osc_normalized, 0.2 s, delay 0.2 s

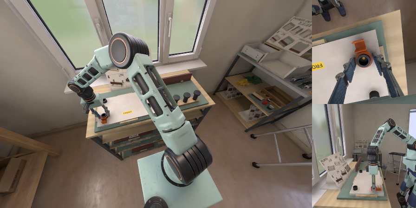R 469 346 61, 0 -2 -100, 1 100 -2, 52. Base. Head -17 52. Camera -8 113 677, 59 -18 -79, -30 -95 0

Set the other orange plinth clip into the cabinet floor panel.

[-0.001, -0.003, 0.021, 0.000, 0.000, 0.000, 0.08, 0.000, 0.000, 0.000, 0.000, 0.000]
